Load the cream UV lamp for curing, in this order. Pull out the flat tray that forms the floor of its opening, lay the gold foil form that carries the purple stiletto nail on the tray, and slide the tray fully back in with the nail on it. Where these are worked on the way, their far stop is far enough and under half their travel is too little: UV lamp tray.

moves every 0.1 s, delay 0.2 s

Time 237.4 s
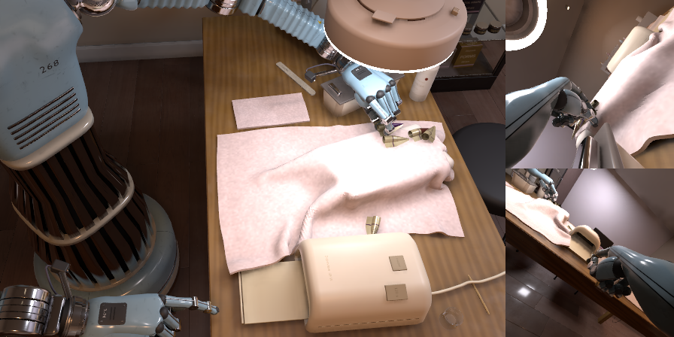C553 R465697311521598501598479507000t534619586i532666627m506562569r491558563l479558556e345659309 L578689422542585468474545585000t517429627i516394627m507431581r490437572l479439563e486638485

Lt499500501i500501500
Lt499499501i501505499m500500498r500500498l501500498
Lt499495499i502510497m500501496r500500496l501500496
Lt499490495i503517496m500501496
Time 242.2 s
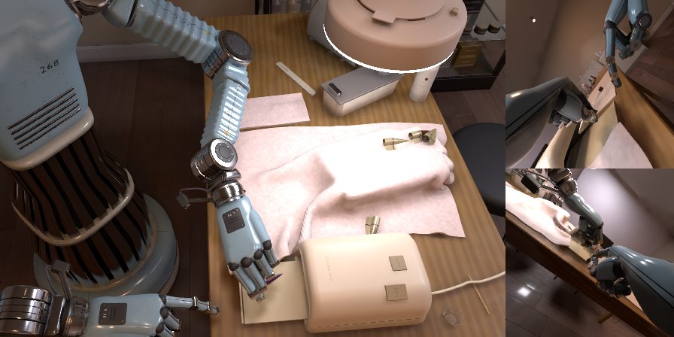C553 R465697311521598501598479507000t534619586i532666627m506562569r491558563l479558556e345659309 L505693324539588475484533593000t519422626i518404626m507437581r490435557l478437551e486660446

L501510502
L500506501
hold
L501505501
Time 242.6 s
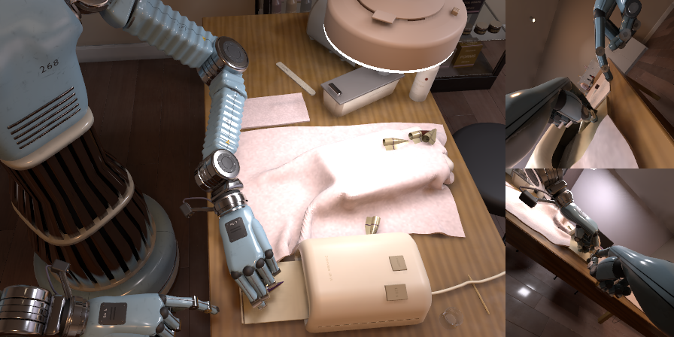C553 R465697311521598501598479507000t534619586i532666627m506562569r491558563l479558556e345659309 L505696324540588474484534593000t519422626i518404626m507437581r490435557l478437551e484662446

hold
hold
L501503501t499495499i501506499m501500497
L501502501t500499500i500501500m500500499
L501501501t500502500i500498500m500501500
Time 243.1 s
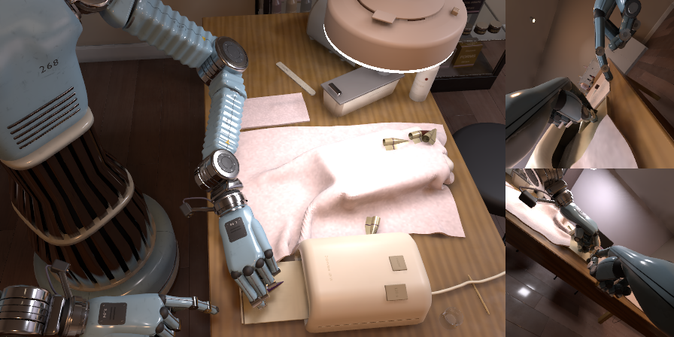C553 R465697311521598501598479507000t534619586i532666627m506562569r491558563l479558556e345659309 L505696324539588475484534593000t519422626i518404626m507437581r490435557l478437551e484662446

L501500501t500504500i500497499m500501500
L500499501t499507501i499489499m500499499r500500502l500500502
L500498501t497519500i498482500m501497500r500501506l501502504
L501497501t497514500i499487501m501495500r501504507l502502508
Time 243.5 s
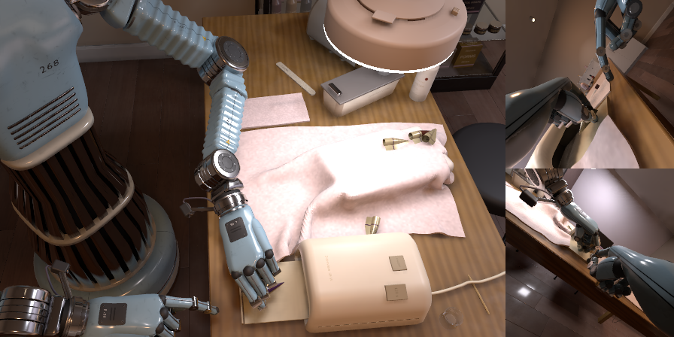C553 R465697311521598501598479507000t534619586i532666627m506562569r491558563l479558556e345659309 L505696324539588475484533593000t520424626i518400626m506437582r490435558l478437551e485662446

L501497501t498506498i500495501m501498500r500501508l501501504
L500496500t499500498m500497500l501500502
L500493500t499499500r500498504l501500502
L500487500t499500502r500500503l501500502
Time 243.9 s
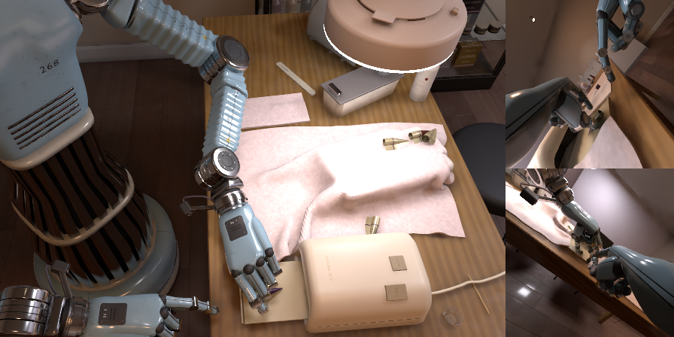C553 R465697311521598501598479507000t534619586i532666627m506562569r491558563l479558556e345659309 L505694324539588475484533593010t517436625i516385627m507433582r490437567l479439558e485661446

L499481502r500500503l501500502
L496472509t500499500l501500502
L495465518t500497498l501500502
L497468528r500500501l501500502
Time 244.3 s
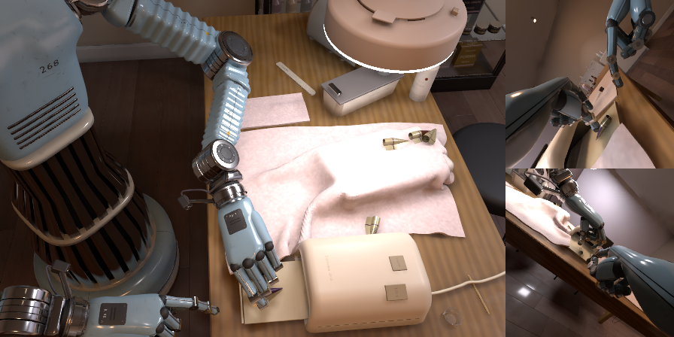C553 R465697311521598501598479507000t534619586i532666627m506562569r491558563l479558556e345659309 L505686326539588475484534593014t517439628i517386627m507430582r491437571l479440561e488657448

R500500501 L501476535
R502503508 L506483541e505474541
R504506515 L510488546
R506508516 L512489548
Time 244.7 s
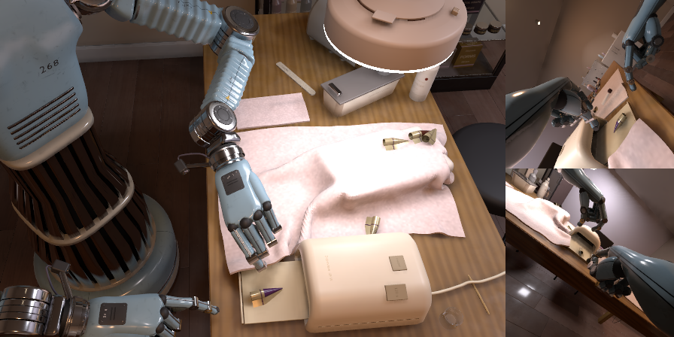C553 R466697312521598502598479507000t534619586i532666627m506562569r491558563l479558556e345660310 L505675340540588475484534593012t517437627i517386627m507430582r491437572l480440562e491647463

R507509515 L512490548
R508511513 L512491548
R509511511 L511491545
R506506507 L506494528
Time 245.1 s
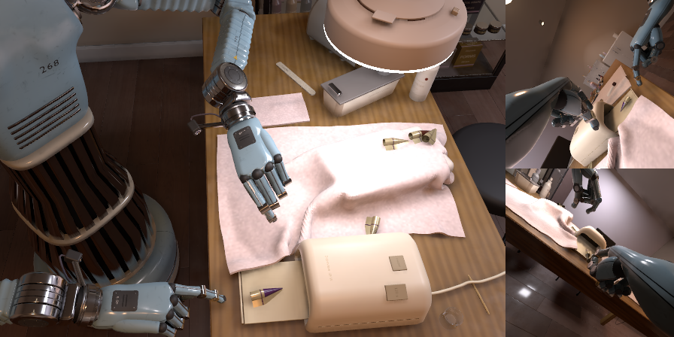C553 R469702319520598502598479507000t534619586i532666627m506562569r491558563l479558556e348666314 L511670362540588474484534593012t517436627i517386627m507430582r491437572l480440562e488634484

hold
hold
L500501500
hold
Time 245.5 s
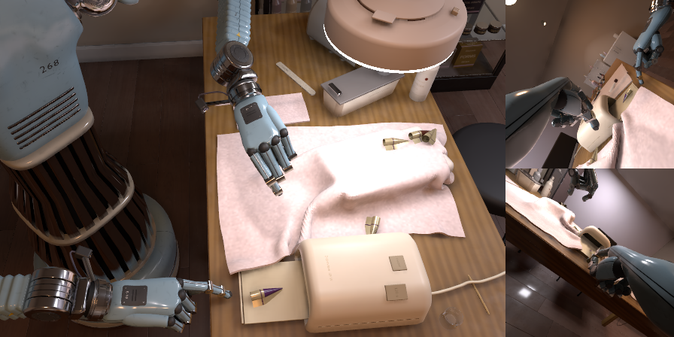C553 R471703320521598501598479507000t534619586i532666627m506562569r491558563l479558556e350668315 L512668368539588475484534593012t517436627i517386627m507430582r491437572l480440562e485628490

R500500500
R503500500
R510500501
R515499502 Lm500501500
R518500503 L500500500
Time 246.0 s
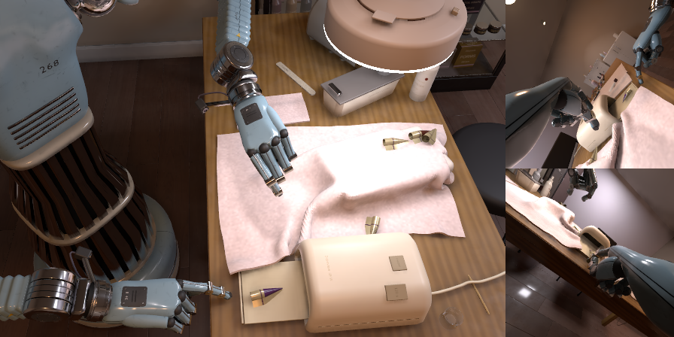C553 R471703320521598501598479507000t534619586i532666627m506562569r491558563l479558556e350668315 L512669369539588475484534593012t517436627i517386627m507430582r491437572l480440562e485628490

R520500502
R524499502
R527499502
R528499503i500501500
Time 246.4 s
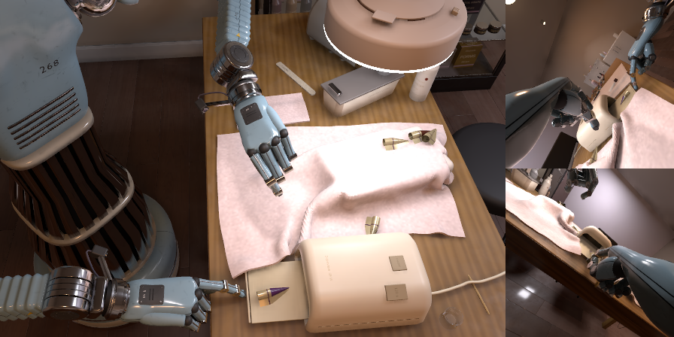C553 R480703321520598502598480507000t534619586i532666627m506562569r491558563l479558556e361669316 L512669369539588475484534593012t517436627i517386627m507430582r491437572l480440562e485628490

R528500503
R527499502 Lt500501500
R524499502
R520499502
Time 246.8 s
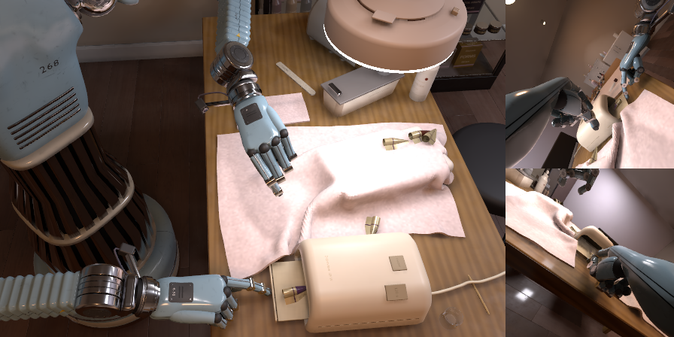C553 R491703322520598502598480507000t534619586i532666627m506562569r491558563l479558556e371669317 L512669369539588475484534593012t517436627i517386627m507430582r491437572l480440562e485628490

R516499501
R512499501
R508499500i500501499
R504500500 Lt499499500
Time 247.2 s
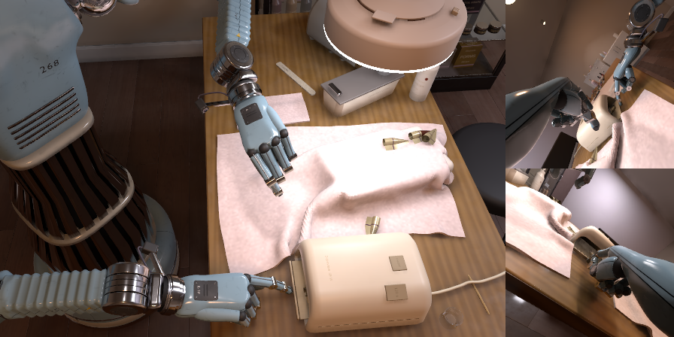C553 R501703323520598502598480507000t534619586i532666627m506562569r491558563l479558556e381668318 L512669369539588475484534593013t517437627i517386627m507430582r491437572l480440562e485628490

R503501500i501504498
R502501500
Ri500506497
Ri500507496
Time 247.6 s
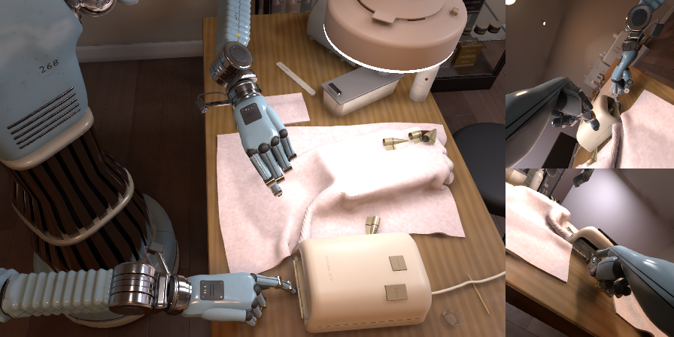C553 R503703323521598502597479507000t534619586i532663629m506562569r491558563l479558556e382668318 L512669369539588475484534593012t517437627i517386627m507430582r491437572l480440562e485628490

Ri500508495
R498498500i500509495
R489494500i501509494
R483486497i501508495
R479481492i500502499
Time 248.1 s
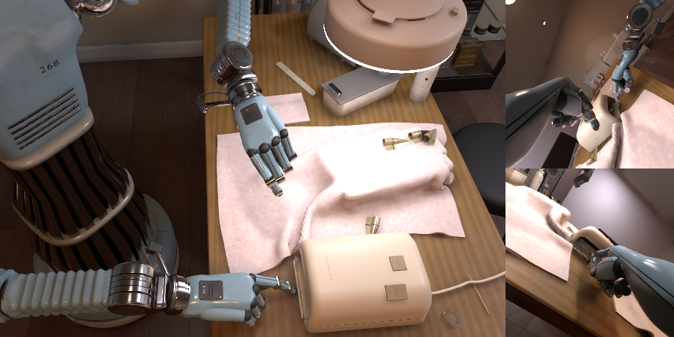C553 R501702323521598501598479507000t534619586i532669626m506562569r491558563l479558556e380668318 L512669369539588475484534593012t517437627i517386627m507430582r491437572l480440562e485628490

R480475489i500496502
R482470485i499495503
R484466482
R484463481i500499501
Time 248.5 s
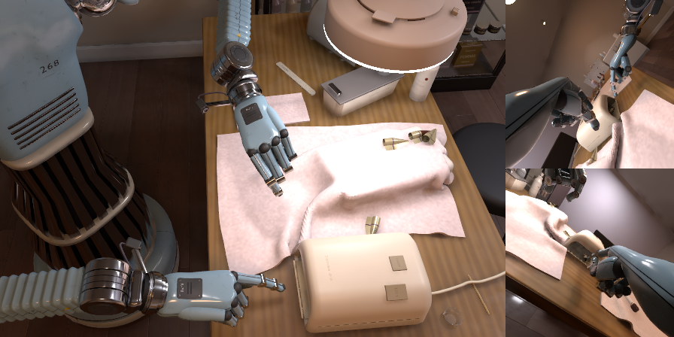C553 R493691318521598501598479507000t534619586i532668626m506562569r491558563l479558556e372664313 L512669369539588475484534593012t517437627i517386627m507430582r491437572l480440562e485628490

R488470486
R495485493
R499497499
R500500500
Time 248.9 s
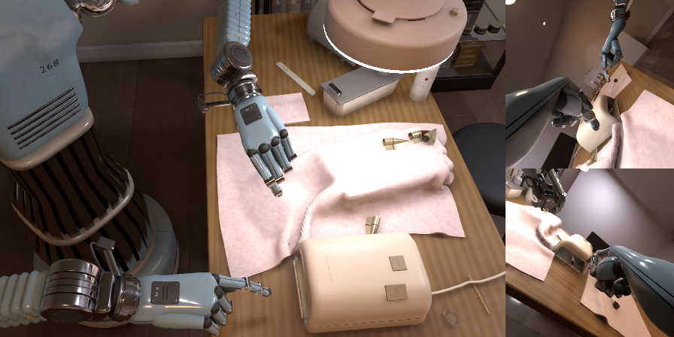C553 R488680312521598501598479507000t534619586i532667627m506562569r491558563l479558556e369658308 L512669368539588475484534593012t517437627i517386627m507430582r491437572l480440562e485628490

hold
hold
hold
hold
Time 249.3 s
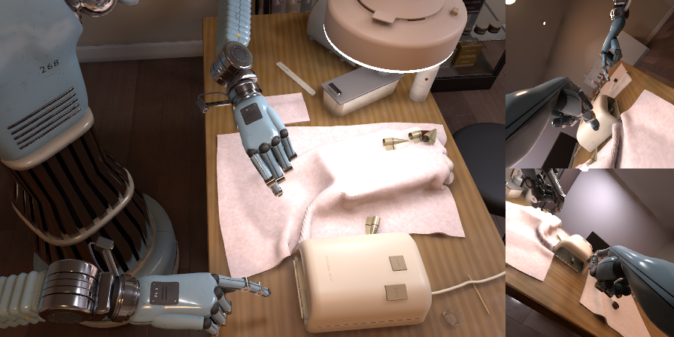C553 R488680312521598501598479507000t534619586i532667627m506562569r491558563l479558556e369658307 L512669369539588475484534593012t517437627i517386627m507430582r491437572l480440562e485628490

hold
hold
hold
hold
